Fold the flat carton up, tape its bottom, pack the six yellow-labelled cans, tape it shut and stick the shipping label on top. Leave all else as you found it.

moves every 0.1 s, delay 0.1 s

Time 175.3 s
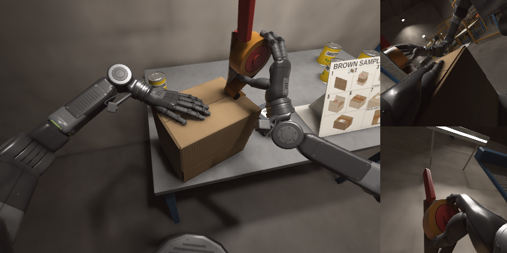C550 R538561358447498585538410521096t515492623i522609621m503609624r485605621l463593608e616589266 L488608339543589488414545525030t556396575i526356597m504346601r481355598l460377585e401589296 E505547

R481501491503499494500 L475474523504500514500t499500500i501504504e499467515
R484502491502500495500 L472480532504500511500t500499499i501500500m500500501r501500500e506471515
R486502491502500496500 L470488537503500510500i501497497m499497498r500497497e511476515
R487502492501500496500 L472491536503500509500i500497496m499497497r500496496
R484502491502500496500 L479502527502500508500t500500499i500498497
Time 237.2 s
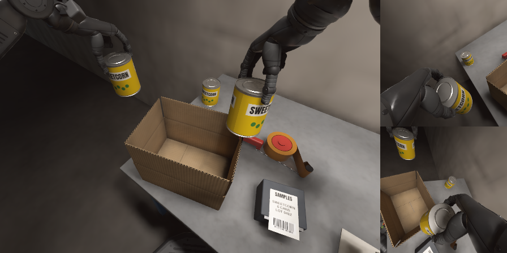C550 R528559323493595470482528594079t515501625i523595625m505595625r490543556l478542551e603541289 L441568367508599506450509414079t515500625i524407625m506406626r490458556l478459551e381554287 E505547

R427497498506494497500e441484527 L479486485
R428498494507494497500e439484521 L480484485
R429499492507494497500e442474512 L480485485501500501500
R429501490508495498500e439474507 L480486485501500502500
R434501490507495498500e441479503 L481486486501499502500
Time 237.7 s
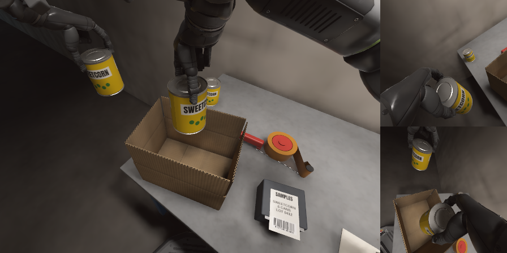C550 R489559322502598481473519594079t515501625i523595625m506595625r490543556l478542551e568529301 L429562359506600507450509414079t515500625i524407625m506406626r490458556l478459551e375552278 E505547

R457501492505497499500 L488489490
R483498496
hold
Rt499528499m502486499
Lt502469499i498518501r500499499l500499500
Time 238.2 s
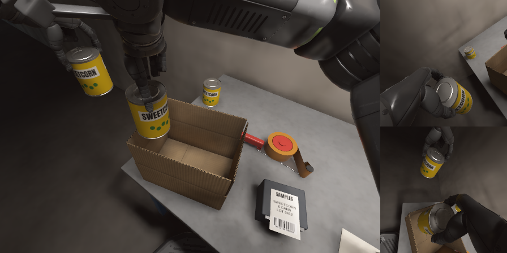C550 R475560320504599487470514594079t516501625i523595626m506595625r490543556l478542551e559527302 L425560357505600508451509413079t515500625i524407625m506406626r490458556l478459551e374552277 E505547

hold
hold
R501497497 L499496497
R503497497 L500496497
hold
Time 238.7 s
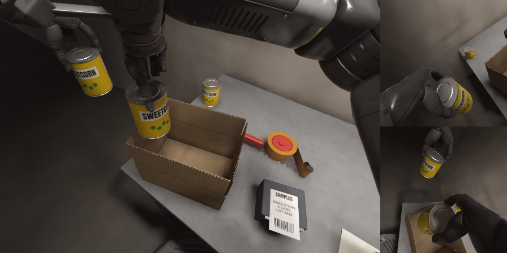C550 R474560320504599487470514594079t514501625i523595626m507595626r490543556l478542551e559527302 L425560357505600508451509413079t515500625i524407626m506407626r490457556l478458551e374552276 E505547

hold
hold
hold
R497518497
R494540495
